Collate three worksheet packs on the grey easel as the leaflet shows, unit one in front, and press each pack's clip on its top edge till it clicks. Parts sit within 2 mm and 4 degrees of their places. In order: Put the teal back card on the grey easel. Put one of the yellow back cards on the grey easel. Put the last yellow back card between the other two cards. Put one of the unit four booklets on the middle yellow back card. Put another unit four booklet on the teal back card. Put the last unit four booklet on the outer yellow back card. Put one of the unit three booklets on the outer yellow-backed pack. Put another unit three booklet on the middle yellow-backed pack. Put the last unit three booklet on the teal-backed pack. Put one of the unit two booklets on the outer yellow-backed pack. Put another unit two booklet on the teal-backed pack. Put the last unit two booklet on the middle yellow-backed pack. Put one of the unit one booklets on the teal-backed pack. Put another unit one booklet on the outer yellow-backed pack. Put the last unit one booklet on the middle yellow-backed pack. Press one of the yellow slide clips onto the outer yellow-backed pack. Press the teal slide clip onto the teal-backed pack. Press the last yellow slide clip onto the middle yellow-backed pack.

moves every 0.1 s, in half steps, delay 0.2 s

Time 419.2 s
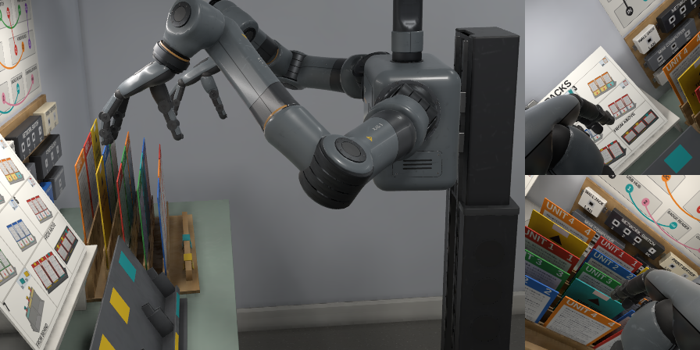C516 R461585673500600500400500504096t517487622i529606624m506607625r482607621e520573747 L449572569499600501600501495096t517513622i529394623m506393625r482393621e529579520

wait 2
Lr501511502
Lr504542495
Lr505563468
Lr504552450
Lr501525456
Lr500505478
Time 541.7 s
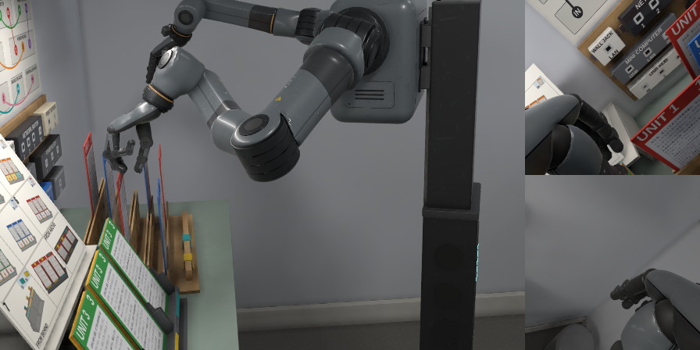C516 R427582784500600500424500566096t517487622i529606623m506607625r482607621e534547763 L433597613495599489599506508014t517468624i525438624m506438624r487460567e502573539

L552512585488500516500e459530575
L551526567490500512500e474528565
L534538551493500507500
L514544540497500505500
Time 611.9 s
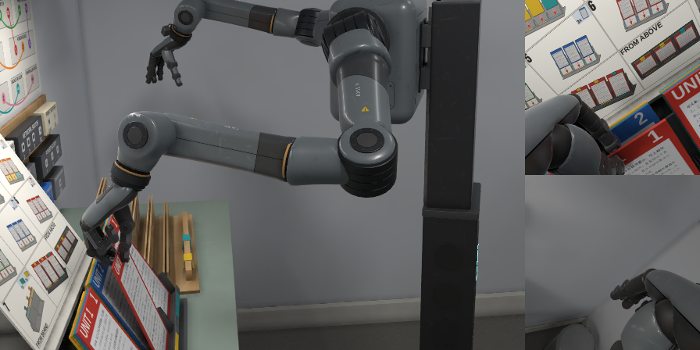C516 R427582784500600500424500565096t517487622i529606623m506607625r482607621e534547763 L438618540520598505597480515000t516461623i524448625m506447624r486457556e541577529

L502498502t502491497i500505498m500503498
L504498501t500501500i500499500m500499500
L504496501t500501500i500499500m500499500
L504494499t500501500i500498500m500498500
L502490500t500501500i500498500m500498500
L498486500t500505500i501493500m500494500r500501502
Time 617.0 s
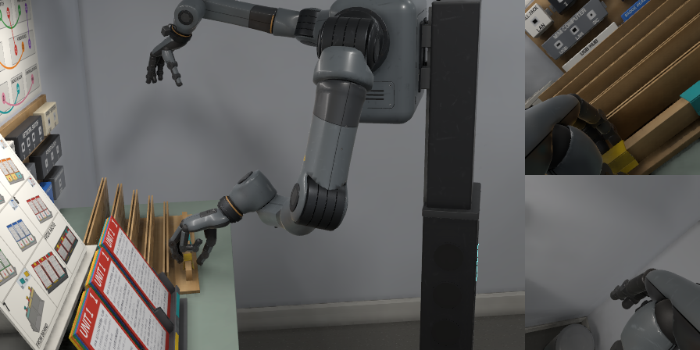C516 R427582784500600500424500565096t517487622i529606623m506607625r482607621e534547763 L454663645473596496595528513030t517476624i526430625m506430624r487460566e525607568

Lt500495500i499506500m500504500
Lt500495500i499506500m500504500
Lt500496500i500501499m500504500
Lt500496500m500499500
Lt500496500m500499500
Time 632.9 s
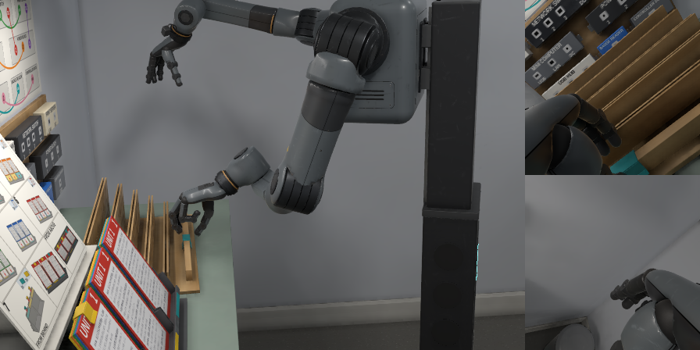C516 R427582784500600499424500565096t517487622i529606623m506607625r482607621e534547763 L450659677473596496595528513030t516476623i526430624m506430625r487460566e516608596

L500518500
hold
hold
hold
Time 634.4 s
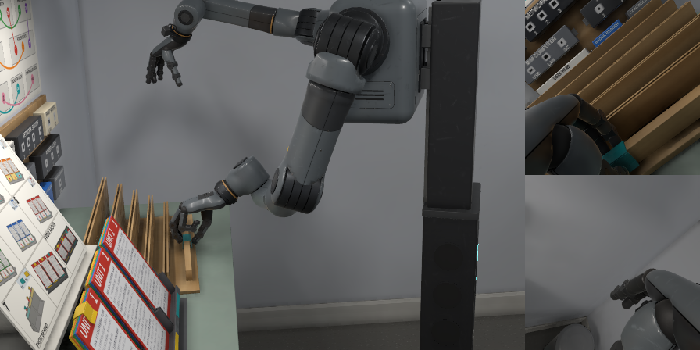C516 R427582784500600499424500565096t517487622i529606623m506607625r482607621e534547763 L450663676473596496595528513020t517469623i525432625m506432625r487460566e516608597

hold
Lt500499500
Lt501489496i499507499m500507498r500500499
Lt503476490i499513497m500513495r500500497
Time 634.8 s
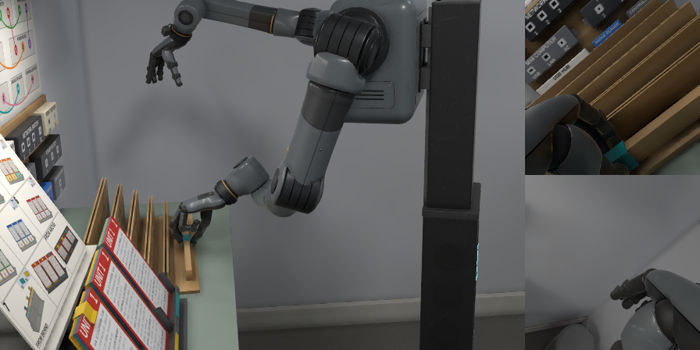C516 R427582784500600499424500565096t517487622i529606623m506607625r482607621e534547763 L450663677473596496595528513019t517467624i525432625m506432625r487460566e516608597

Lt504468484i499518494m500518492
Lr500500497
Lt504469485i499518494m500518493r500500497
hold
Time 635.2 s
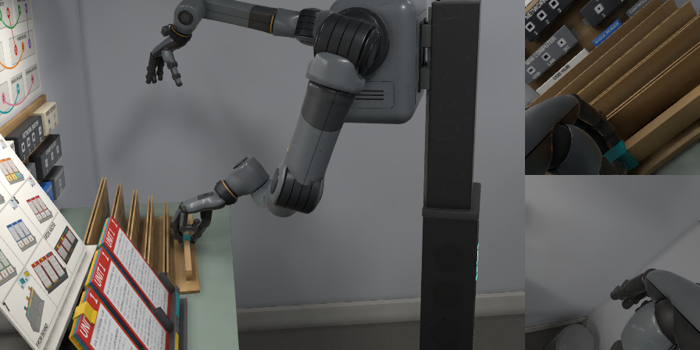C516 R427582784500600499424500565096t517487622i529606623m506607625r482607621e534547763 L450663677473596496595528513013t517464623i525434624m506434624r487460563e516608597

Lr500500497
Lr500500497
L502496500
L502488500t505468484r500499498
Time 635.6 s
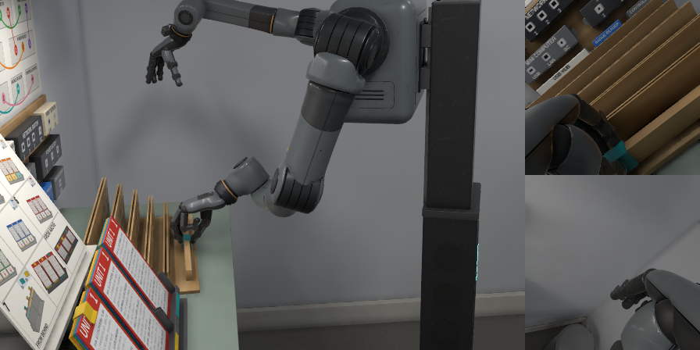C516 R427582784500600499424500565096t517487622i529606623m506607625r482607621e534547763 L450663677473596496595528513013t517464623i525435624m506435625r487460560e516608597

L500474500502500498500e493498493
L500458500501500496500
L497444492499500496500r500499499
L495432479501500492500
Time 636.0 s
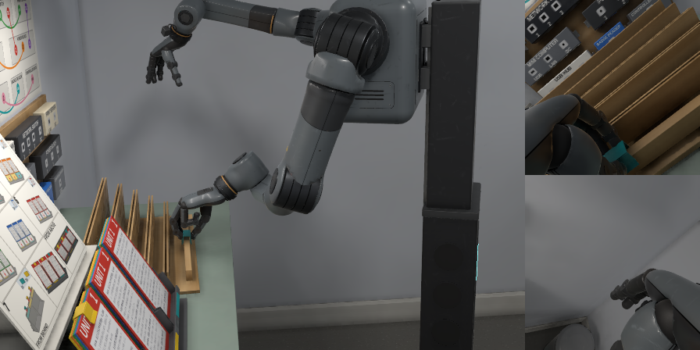C516 R427582784500600499424500565096t517487622i529606623m506607625r482607621e534547763 L450657677474597497596526513013t517464623i525435624m506435625r487459558e515608596

L490428459500500490500
L482436436500500488500e496496450
L477440419502500486500e497494440
L476442411502500484500e499494439
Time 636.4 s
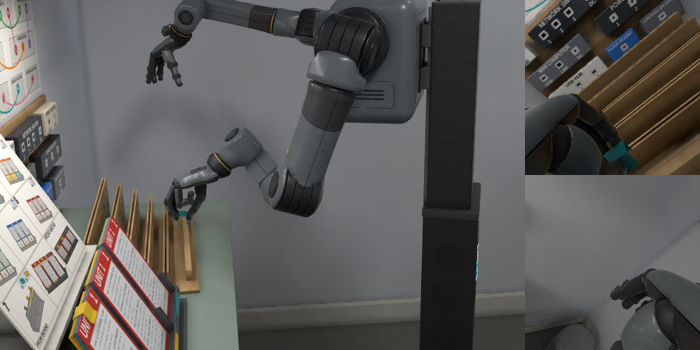C516 R427582785500600499424500565096t517487622i529606623m506607625r482607621e534547763 L448643668481598498597519513013t517464623i525435624m506435625r487458557e515608588

L478442408500500484500e501492443
L476442411500500486500e500488449
L474442411502500486500e499486452
L474444409502500484500
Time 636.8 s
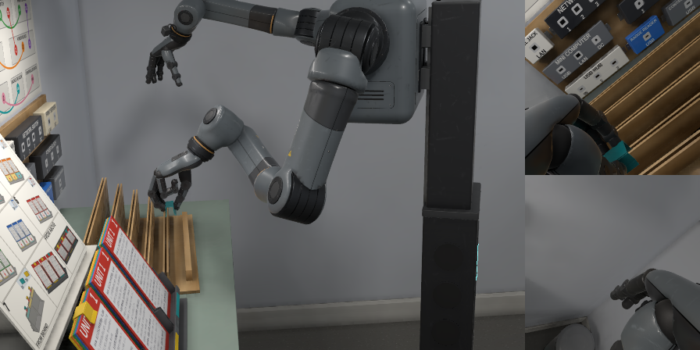C516 R427582784500600499424500565096t517487622i529606623m506607625r482607621e534547763 L443630648493600499599507513013t517464623i525435624m506435625r487458557e515606575

L471446407500500484500
L469448406500500484500
L465454406502500484500
L461458405502500484500
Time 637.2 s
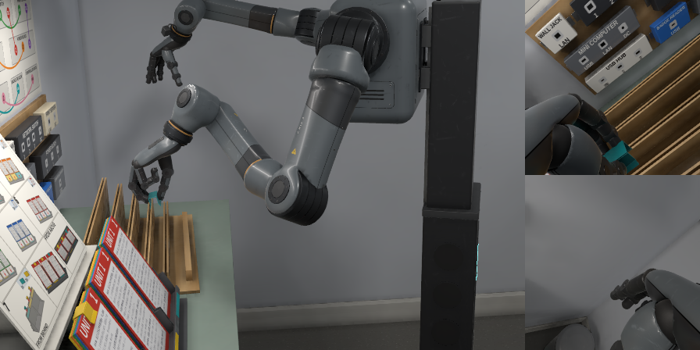C516 R427582784500600499424500565096t517487622i529606623m506607625r482607621e534547763 L438618627505600501599495512013t517464623i525435624m506435625r487458557e515603566

L457464405500500484500
L451470406500500484500e471474472
L449476407502500486500
L445482409502500486500
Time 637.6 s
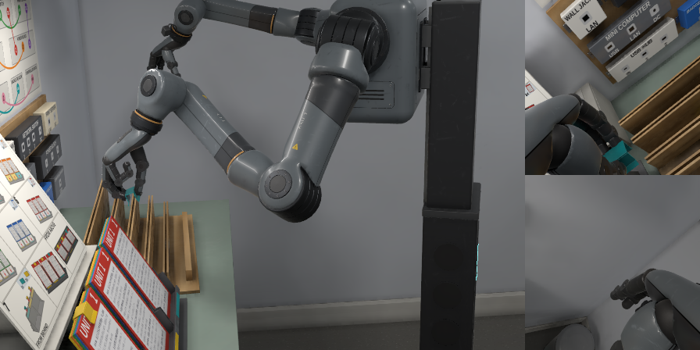C516 R427582784500600499424500565096t517487622i529606623m506607625r482607621e534547763 L429610607518598502598482511013t517464623i525435624m506435625r487458557e510598560

L453494416500500488500
L465504429500500490500
L481516442501500492500
L499526456499500494500
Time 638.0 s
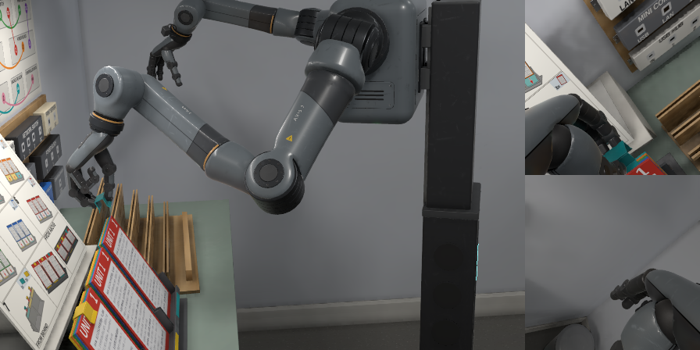C516 R427582784500600500424500565096t517487622i529606623m506607625r482607621e534547763 L420608590527596503596473511013t517464623i525435624m506435625r487458557e505594557

L511528468499500494500
L511520480
L507512491
hold
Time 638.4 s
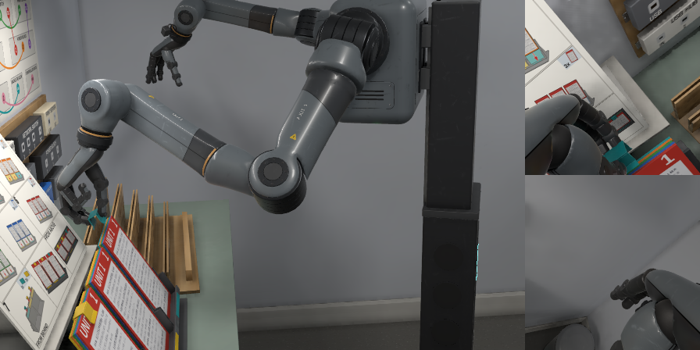C516 R427582784500600500424500565096t517487622i529606623m506607625r482607621e534547763 L420614581532595504594468510013t517464623i525435624m506435625r487458557e507593554

hold
hold
hold
L506506499
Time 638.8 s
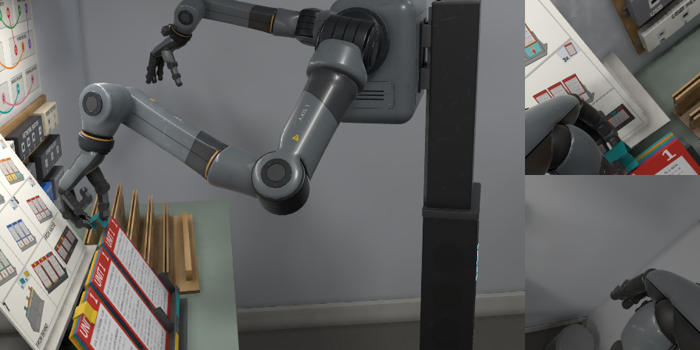C516 R427582784500600499424500565096t517487622i529606623m506607625r482607621e534547763 L420614581532595504594468510013t517464623i525435624m506435625r487458557e508593554

L512512498502502500500
L514518498
L514520500
L512520502
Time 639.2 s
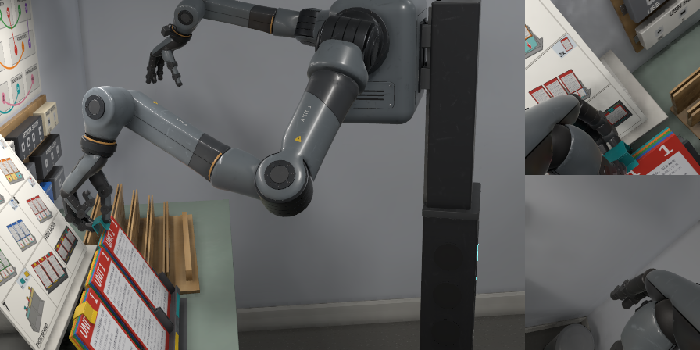C516 R427582784500600499424500565096t517487622i529606623m506607625r482607621e534547763 L422617580532595504594468509013t517464623i525435624m506435625r487458557e510594553

L509514503
hold
L502502500
hold
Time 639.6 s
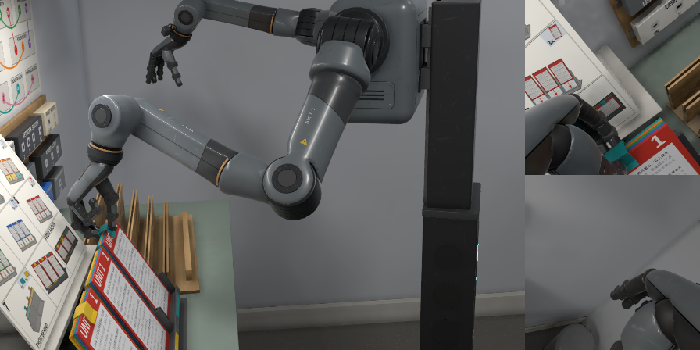C516 R427582784500600499424500565096t517487622i529606623m506607625r482607621e534547763 L424620581532595504594468509013t517464623i525435624m506435625r487458557e513595553

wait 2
L502502498
L504508499
L508512501
L510516500t506468484r500499499
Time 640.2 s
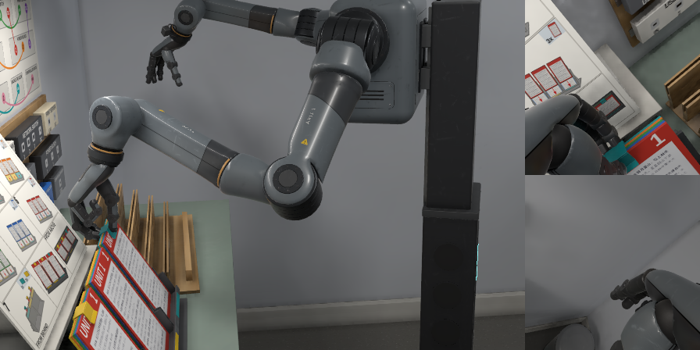C516 R427582784500600499424500565096t517487622i529606623m506607625r482607621e534547763 L424620581532595504594468509013t517464623i525435624m506435625r487458557e513595553

L512522502
L514528502
L516530502t505469484
L516530502
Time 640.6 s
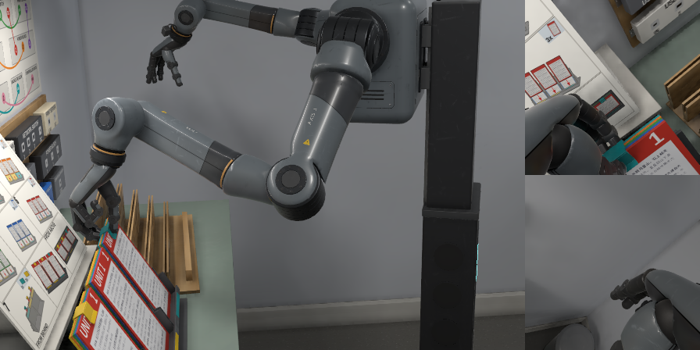C516 R427582785500600499424500566096t517487622i529606623m506607625r482607621e534547763 L425621581530595504595470510013t517463623i525434624m506434625r486457556e515596553

L514528502
L510522500
L506514499
L504510499
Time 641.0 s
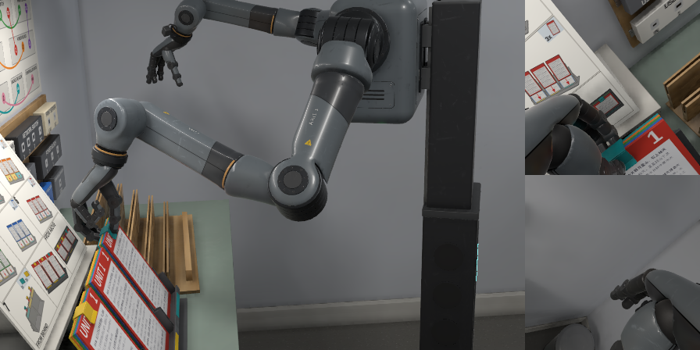C516 R427582785500600499424500565096t517487622i529606623m506607625r482607621e534547763 L425621581530595504595470510013t517463622i525434624m506434625r486457556e515596553

L502508500
hold
hold
hold
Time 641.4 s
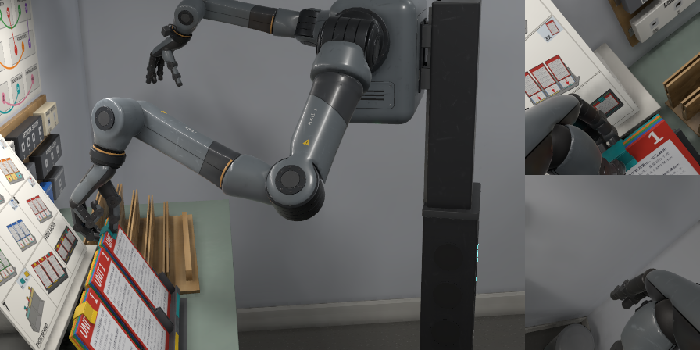C516 R427582784500600499424500565096t517487622i529606623m506607625r482607621e534547763 L425621581531595504594468509013t517463622i525434624m506434625r486457556e514596553

L500500500500500500500
hold
hold
hold
L500500500
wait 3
Lt503478491i499513496m500513495
Lt501493498i500504499m500504499
Lt500501500i500499500m500499500
Lt500501500i500499500m500499500
Lt500501500i500498500m500498500
Lt500502500i500498500m500498500
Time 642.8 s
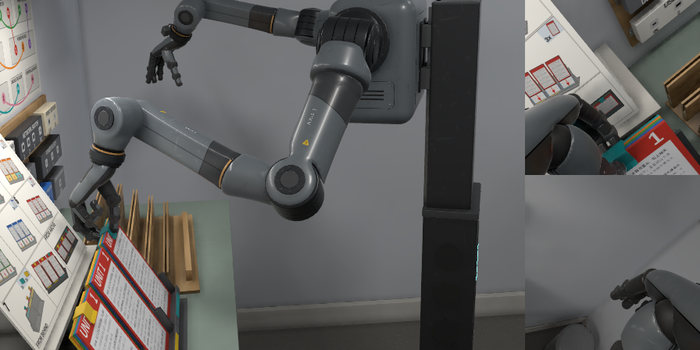C516 R427582784500600500424500565096t517487622i529606623m506607625r482607621e534547763 L425621581531595504594468509016t517465623i525432625m506433625r486457556e514596553

Lt500508500i501495500m500495500r500501502
Lt500511500m500497499r500502506
Lt500508501i500498500m500499500r500503506
Li500502500m500502500r500502506
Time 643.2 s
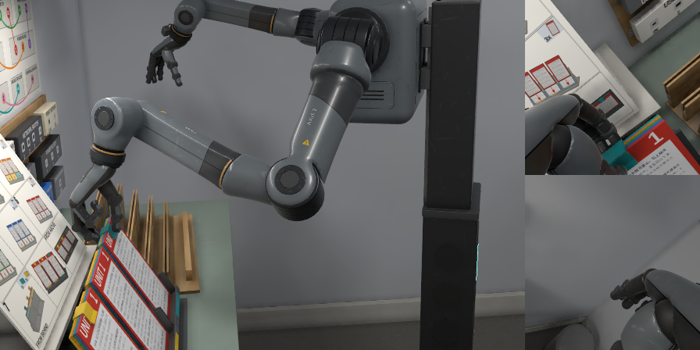C516 R427582784500600500424500565096t517487622i529606623m506607625r482607621e534547763 L425621581531595504594468509025t516470623i526428625m506429625r486458557e514596553

Li500503500r500501505
L498496498r500500504
L493490497500500498500
L487480496
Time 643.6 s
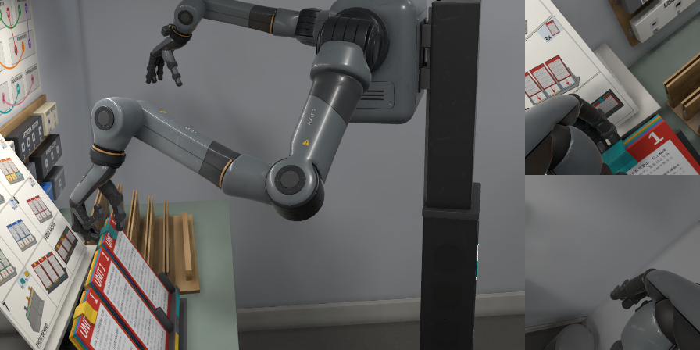C516 R427582784500600500424500565096t517487622i529606623m506607625r482607621e534547763 L425620581531595504594468509030t516476624i526430625m506430625r487460566e514596553

L484472498
L478460499
L477452506502500498500
L485460523505500493500
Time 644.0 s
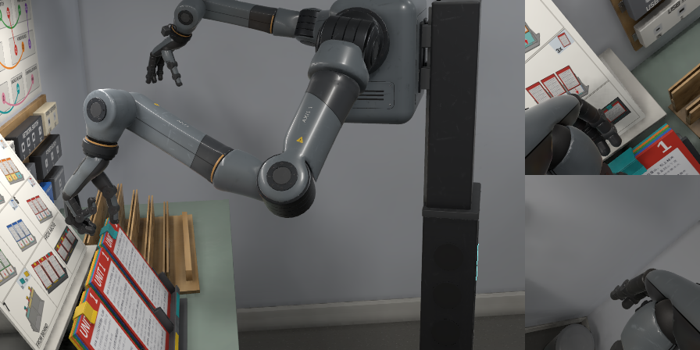C516 R427582784500600500424500565096t517487622i529606623m506607625r482607621e534547763 L421614580532595504594467509030t516476624i526430625m506430625r487460566e508593554

L499472543508498489500
L512482565514498484500e472490516
L523486581517500479500e472478500
L526488589517500477500e470470492
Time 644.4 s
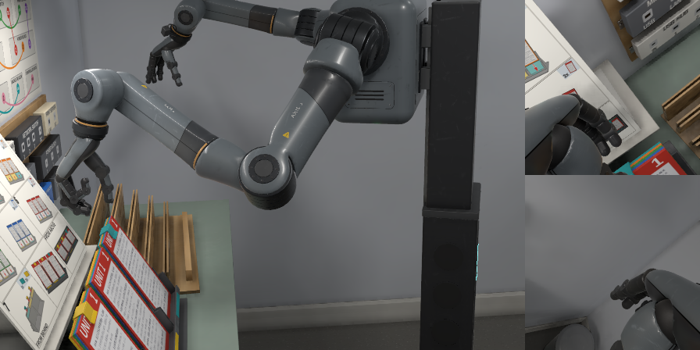C516 R427582784500600500424500565096t517487622i529606623m506607625r482607621e534547763 L421607590540591511591459507030t516476624i526430625m506430625r487460566e501591557

L529490593518498475500e467468493
L529490593520498475500e467468497
L527490593520498475500e467466499
L527488595520498475500e466464503
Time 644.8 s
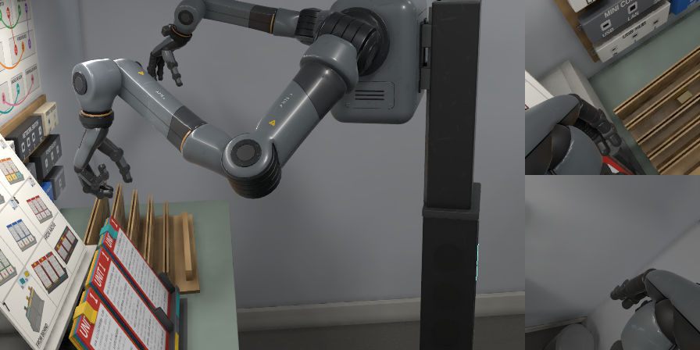C516 R427582784500600500424500565096t517487622i529606623m506607625r482607621e534547763 L427604610556580522582443501030t516476624i526430625m506430625r487460566e494584556

L527490593520498475500e466466505
L525490585519498477500e472478514
L522492574517498481500e480498527
L517494560514500486500
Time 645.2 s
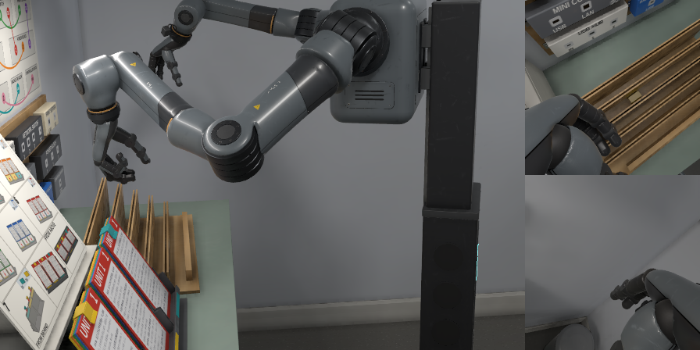C516 R427582784500600500424500566096t517487622i529606623m506607625r482607621e534547763 L433602629568566531571430493030t516476624i526430625m506430625r487460566e488578557

L513496547510500488500
L509496531507498491500
L507498517
L503498508502500500500
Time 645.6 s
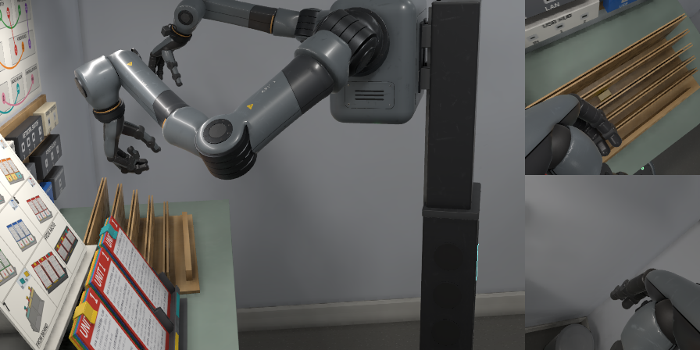C516 R427582784500600500424500565096t517487622i529606623m506607625r482607621e534547763 L436600641575556537563424487030t516476624i526430625m506430625r487460566e485579563

L500500502502500500500
L500500500
hold
R500502500 L500502500
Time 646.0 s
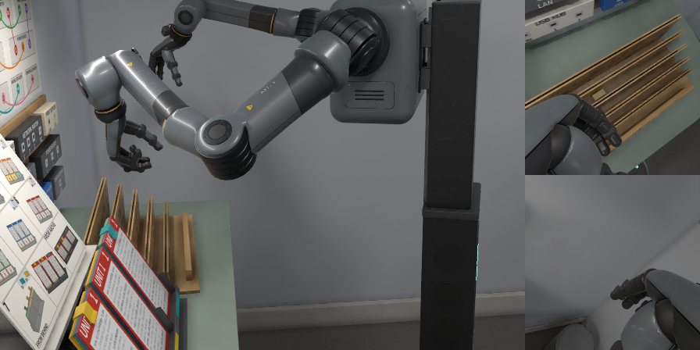C516 R427582784500600500424500565096t517487622i529606623m506607625r482607621e534547763 L437600643575554538562423486030t516476624i526430625m506430625r487460566e485579564

R500510500e498510500 L500512498e500510498
R500526500e498528500 L502526498e500526498
R500542500e500540500 L500540500e500540500
R500552500e500544500 L498550500e502544502
R500548500e500542500 L500550500e502542500
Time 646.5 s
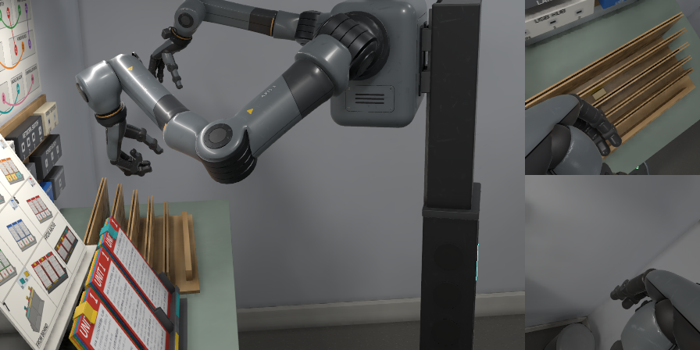C516 R427585784500600500424500565096t517487622i529606623m506607625r482607621e534550763 L437603643575554538562423486030t516476624i526430625m506430625r487460566e485582564

R500542500e500540500 L502544500e500540500
R502536500e500540500 L502538500e500540500
R502528500e498536500 L500528500e496536501
Re498522500 L500514500e496524501
